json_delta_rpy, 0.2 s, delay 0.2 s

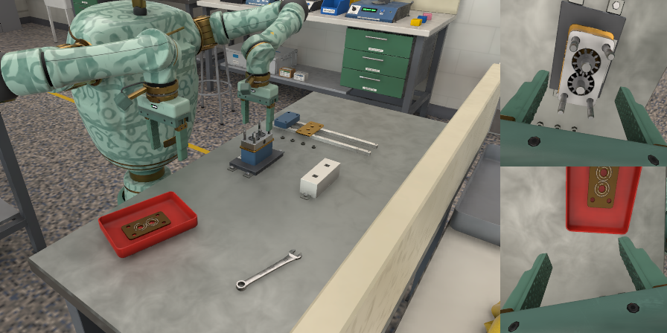R 450 -244 212, 0 0 -100, -100 -4 0, 74. L 409 124 129, 0 -1 -100, -100 -4 0, 74. Base. Camera 1075 -732 629, -54 67 -51, 78 63 0

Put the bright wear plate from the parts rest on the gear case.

{"left": {"position": {"x": 3.9, "y": 44.8, "z": -0.6}}}
